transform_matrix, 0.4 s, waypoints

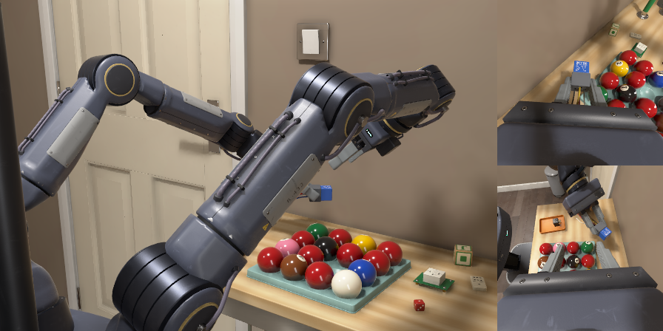R 601 -185 219, 3 74 -67, 100 -4 0, 60. L 665 -77 114, 44 -65 -63, -83 -56 0, 31. Base. Camera -406 -664 492, 79 56 -25, 58 -82 -1
right matrix: 0.021 0.999 0.028 0.601 0.674 -0.035 0.738 -0.185 0.739 0.003 -0.674 0.219; gripper: 0.060
left matrix: 0.353 -0.828 0.436 0.665 -0.516 -0.561 -0.648 -0.077 0.780 0.004 -0.625 0.114; gripper: 0.031
base: 0.000 0.000 0.000

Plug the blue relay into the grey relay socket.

left matrix: 0.490 -0.622 0.611 0.686 -0.389 -0.783 -0.485 -0.056 0.780 0.000 -0.626 0.109; gripper: 0.000
